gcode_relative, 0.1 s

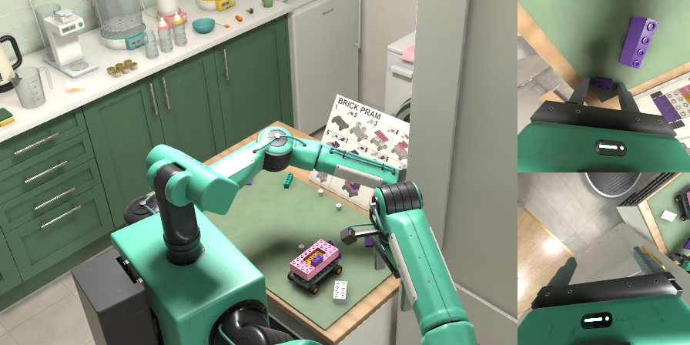R 364 -293 352, 0 0 -100, 30 96 0, 110. L 723 28 30, 0 -1 -100, 54 84 -1, 54. Base. Camera -309 -966 1314, 41 70 -58, 83 -55 -8

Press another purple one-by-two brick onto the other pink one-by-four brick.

T2 G91 G1 X0.2 Y0.0 Z-0.9 A0.1 B0.1 C0.0 S14.3
